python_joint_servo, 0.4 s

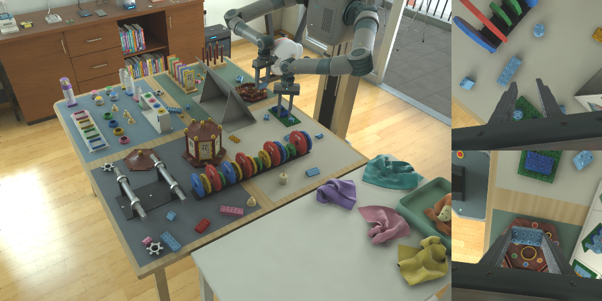R joints 69 29 -92 120 -112 90 0, 456 -82 880, 0 -1 -100, 100 3 -1, 63. L joints 84 44 -106 111 71 -78 -59, 570 256 900, 10 12 -99, 76 -65 0, 40. Torso joints 786. Base. Camera 1712 1479 2024, -41 -65 -64, -84 54 0
right.servo_j([1.199, 0.505, -1.601, 2.101, -1.957, 1.563, -0.001])
right.gripper.move(0.063)
left.servo_j([1.473, 0.766, -1.845, 1.941, 1.234, -1.361, -1.027])
left.gripper.move(0.040)
torso.move(0.786)
base.move(0.000, 0.000, 0.000)

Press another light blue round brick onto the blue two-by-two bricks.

right.servo_j([1.157, 0.190, -1.597, 1.872, -1.992, 1.592, 0.164])
right.gripper.move(0.053)
left.servo_j([1.487, 0.646, -1.787, 1.606, 1.327, -1.543, -0.587])
